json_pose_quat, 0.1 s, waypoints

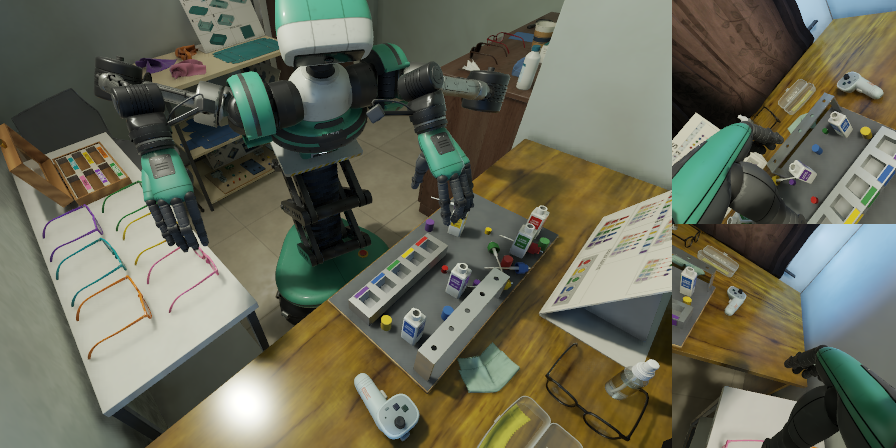R 444 -399 276, 0 0 -100, 100 0 0, 96, tips 15 -12 123, 21 106 124, 4 106 125, -13 107 122, -28 104 102. L 574 37 253, 0 0 -100, -100 0 0, 96, tips 15 12 123, 21 -106 124, 4 -106 125, -13 -107 122, -28 -104 102. Base. Camera 977 -321 706, -66 25 -70, 40 91 -5
{"right": {"position": [0.444, -0.399, 0.276], "rotation": [0.001, -0.707, -0.707, 0.000], "gripper": 0.096, "thumb": [0.015, -0.012, 0.123], "index": [0.021, 0.106, 0.124], "middle": [0.004, 0.106, 0.125], "ring": [-0.013, 0.107, 0.122], "little": [-0.028, 0.104, 0.102]}, "left": {"position": [0.574, 0.037, 0.253], "rotation": [0.001, 0.707, -0.707, -0.001], "gripper": 0.096, "thumb": [0.015, 0.012, 0.123], "index": [0.021, -0.106, 0.124], "middle": [0.004, -0.106, 0.125], "ring": [-0.013, -0.107, 0.122], "little": [-0.028, -0.104, 0.102]}, "base": [0.000, 0.000, 0.000]}

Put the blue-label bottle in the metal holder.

{"right": {"position": [0.444, -0.398, 0.277], "rotation": [0.000, -0.707, -0.707, 0.000]}, "left": {"position": [0.574, 0.038, 0.253], "rotation": [0.000, 0.707, -0.707, 0.000]}, "base": [0.017, -0.048, -0.138]}
